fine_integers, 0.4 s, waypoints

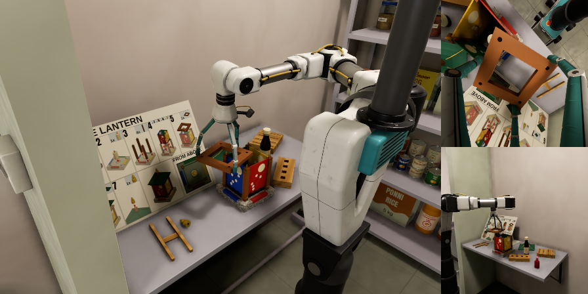R 486 -115 227, 3 -1 -100, -21 98 -2, 162, tips 0 -85 201, 77 45 200, -76 46 200. Base. Camera -193 528 808, 63 -59 -50, -68 -74 1
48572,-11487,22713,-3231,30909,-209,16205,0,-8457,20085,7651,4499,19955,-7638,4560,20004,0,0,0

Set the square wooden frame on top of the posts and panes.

47962,-20691,23200,862,30997,-213,14688,0,-7659,20184,5309,3655,20360,-5240,3757,20399,-1,2,0
